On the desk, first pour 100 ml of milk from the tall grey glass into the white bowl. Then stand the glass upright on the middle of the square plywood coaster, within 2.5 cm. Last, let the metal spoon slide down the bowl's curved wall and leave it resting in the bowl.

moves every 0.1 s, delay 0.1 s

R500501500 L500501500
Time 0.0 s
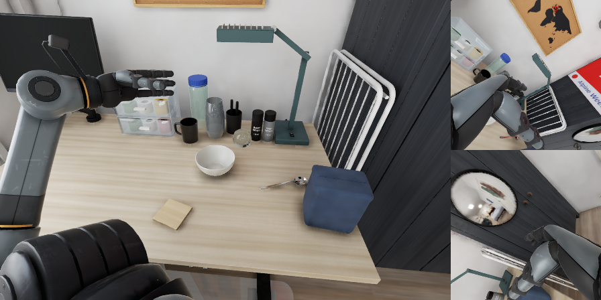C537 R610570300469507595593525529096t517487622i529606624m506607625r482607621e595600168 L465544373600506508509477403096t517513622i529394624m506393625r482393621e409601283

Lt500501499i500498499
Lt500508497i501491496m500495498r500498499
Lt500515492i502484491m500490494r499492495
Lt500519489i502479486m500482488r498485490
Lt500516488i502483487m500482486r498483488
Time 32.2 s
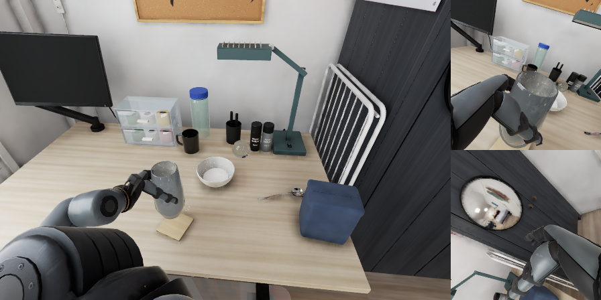C538 R606569300468507594592525529096t517487622i529606624m506607625r482607621e592599168 L452622362570562535546498411086t516506624i528402625m506404626r483405622e408593239

L500517490i507510502m498515499r496507501
L500510495i507510502m498515499r496507501
Lt502475503i507510502m498515499r496507501
Li507510502m498515499r496506501
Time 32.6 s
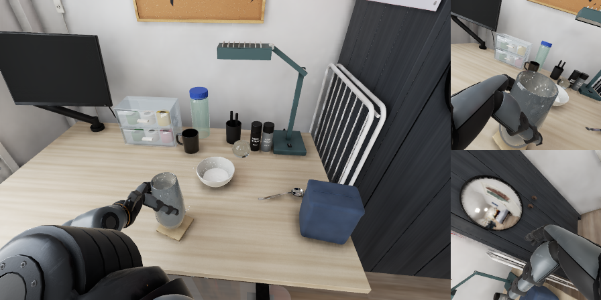C538 R606569300468507594592525529096t517487622i529606624m506607625r482607621e592599168 L452628358570561536547498412086t516506624i528402625m506404626r483405622e412593232

Li507510502m498515499r496506501
Li507511502m498515499r496506501
Li507511502m498515499r496506501
Li507510502m498515499r496506500
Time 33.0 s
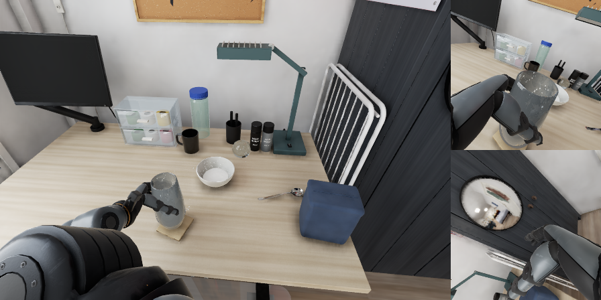C538 R606569300468507594592525529096t517487622i529606624m506607625r482607621e592599168 L452628358570561536547498412086t516506624i528402626m506404626r483405623e411593233

Li507510502m498515499r496506500
Li507510502m498515499r496506500
L500501500i507510502m498515499r496507501
L500503499i507510502m498515499r496507501
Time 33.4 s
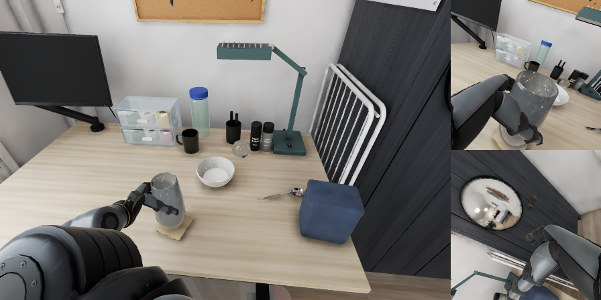C538 R606569300468507594592525529096t517487622i529606624m506607625r482607621e592599168 L452628358570561536547498412086t516506624i528402626m506404626r483405622e411593233

L500505499i507510502m498515499r496507501
L500505499t501475503i507510502m498515499r496506501
L501505499i507510502m498515499r496506501
L501505499i507510502m498515499r496506501
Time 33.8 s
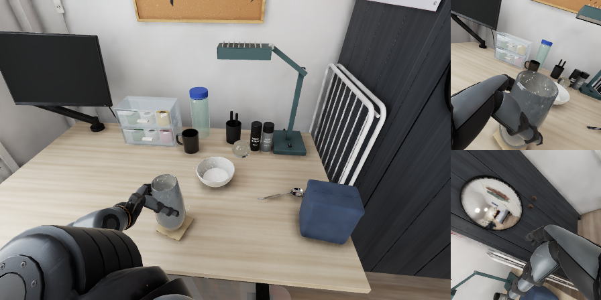C538 R606569300468507594592525529096t517487622i529606624m506607625r482607621e592599168 L452629358570561536547498412086t516506624i528402626m506404626r483405622e412593233

L500504499i507510502m498515499r496506501
L499503499i507510502m498515499r496506500
L499503500i507510502m498515499r496506500
L500503500i507510502m498515499r496506500
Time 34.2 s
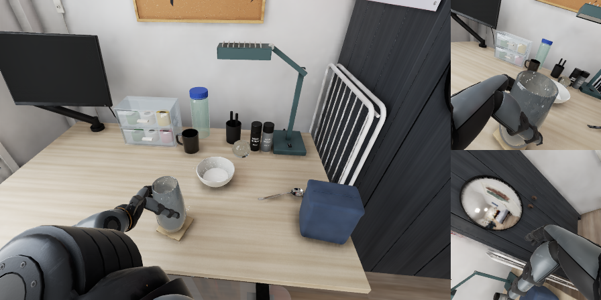C538 R606569300468507594592525529096t517487622i529606624m506607625r482607621e592599168 L452631358570561536547497412086t516506624i528402626m506404626r483405622e412593233

L500503500i507510502m498515499r496507501
L500504499i507510502m498515499r496507501
L500504499i507510502m498515499r496507501
L500503499i507510502m498515499r496506501
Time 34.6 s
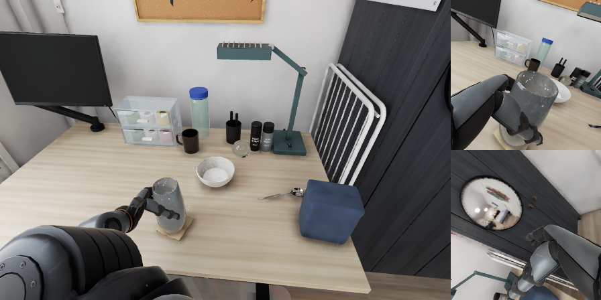C538 R606569300468507594592525529096t517487622i529606624m506607625r482607621e592599168 L452632358570561536547498412086t516506624i528402626m506404626r483405622e412593233

L500500500i507511502m498515499r496506501
L500500500i507511502m498515499r496506501
Li507510502m498515499r496506501
Li507510502m498515499r496506500
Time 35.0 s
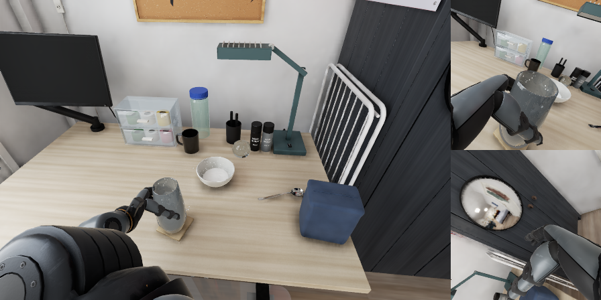C538 R606569300468507594592525529096t517487622i529606624m506607625r482607621e592599168 L452632358570561536547498412086t516506624i528403626m506404626r483405622e412593233

Lt500475503i507510502m498515499r496506500
Li507510502m498515499r496506500
Li507510502m498515499r496507501
Li507510502m498515499r496507501
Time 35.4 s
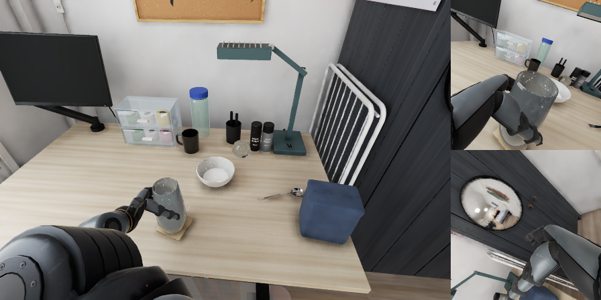C538 R606569300468507594592525529096t517487622i529606624m506607625r482607621e592599168 L452632358570561536547498412086t516506624i528402626m506404626r483405622e412593233

Li507510502m498515499r496507501
Li507510502m498515499r496506501
Li507510502m498515499r496506501
Li507510502m498515499r496506501
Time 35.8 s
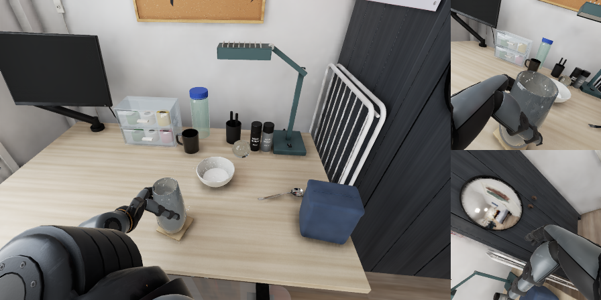C538 R606569300468507594592525529096t517487622i529606624m506607625r482607621e592599168 L452632358570561536547498412086t516506624i528402626m506404626r483405622e412593233

Lt501475503i507510502m498515499r496506501
Li507510502m498515499r496506501
Li507510502m498515499r496506500
Li507511502m498515499r496505500
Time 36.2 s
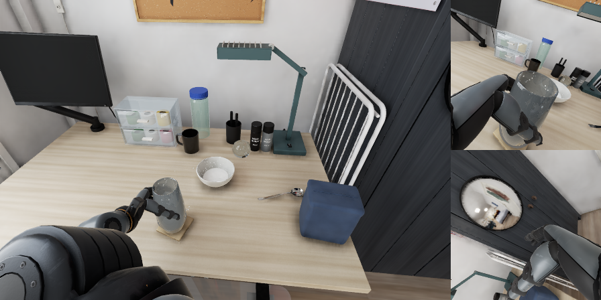C538 R606569300468507594592525529096t517487622i529606624m506607625r482607621e592599168 L452632358570561536547498412086t516506624i528402626m506404626r483405623e412593233

Li507511502m498515499r496506500
Li507510502m498515499r496507501
Li507510502m498515499r496507501
Li507510502m498515499r496507501
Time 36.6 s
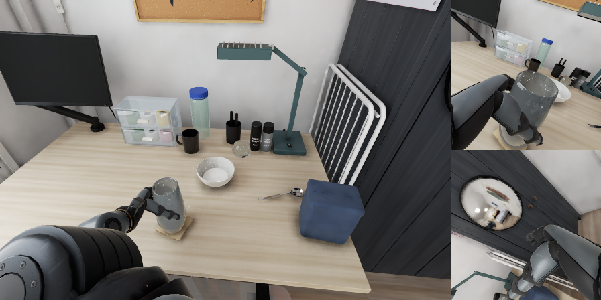C538 R606569300468507594592525529096t517487622i529606624m506607625r482607621e592599168 L452632358570561536547498412086t516506624i528403626m506404626r483405622e412593233

Li507510502m498515499r496506501
Li507510502m498515499r496506501
Li507510502m498515499r496506501
Li507510502m498515499r496506501
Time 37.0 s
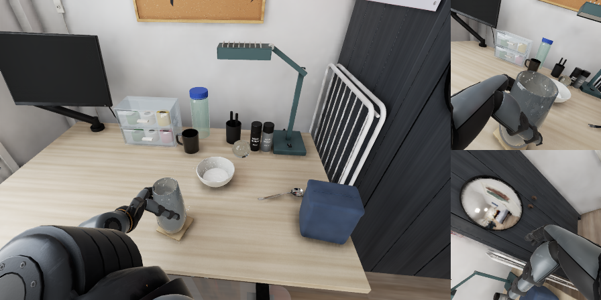C538 R606569300468507594592525529096t517487622i529606624m506607625r482607621e592599168 L452632358570561536547498412086t516506624i528402626m506404626r483405622e412593233

Li507511502m498515499r496506500
Li507511502m498515499r496506500
Li507510502m498515499r496506500
Li507510502m498515499r496507501
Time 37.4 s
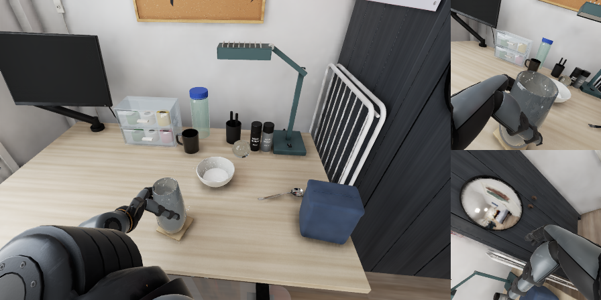C538 R606569300468507594592525529096t517487622i529606624m506607625r482607621e592599168 L452632358570561536547498412086t516506624i528403626m506404626r483405622e412593233

Li507510502m498515499r496507501
Li507510502m498515499r496507501
Lt502475503i507510502m498515499r496506501
Li507510502m498515499r496506501
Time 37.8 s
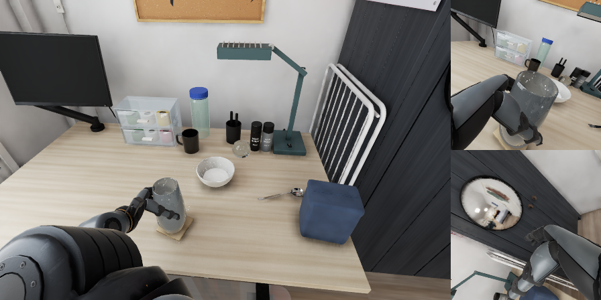C538 R606569300468507594592525529096t517487622i529606624m506607625r482607621e592599168 L452632358570561536547498412086t516506624i528402626m506404626r483405622e412593233

Li507511502m498515499r496506501
Li507511502m498515499r496506501
Li507511502m498515499r496506500
Lt501475503i507510502m498515499r496505500
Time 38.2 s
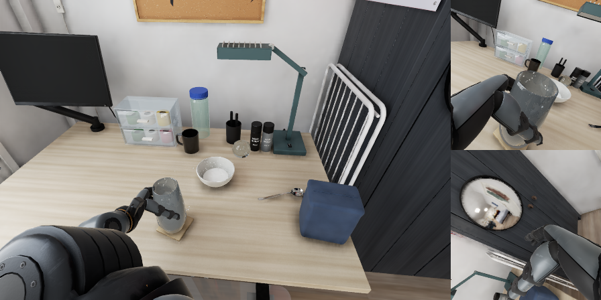C538 R606569300468507594592525529096t517487622i529606624m506607625r482607621e592599168 L452632358570561536547498412086t516506624i528403626m506404626r483405623e412593233

Li507510502m498515499r496506500
Li507510502m498515499r496507501
Li507510502m498515499r496507501
Li507511502m498515499r496507501
